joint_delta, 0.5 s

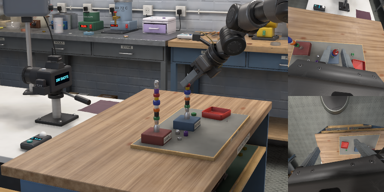R joints 161 1 -141 102 -26 60 -166, 449 -82 387, 0 0 -100, 0 100 0, 110. L joints 105 22 -115 87 -40 -18 -45, 732 117 167, 67 -23 -70, -33 -95 0, 33. Torso joints 755. Camera 486 1609 517, 25 -94 -25, -97 -25 -1

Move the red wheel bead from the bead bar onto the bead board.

L500500500501500500500475
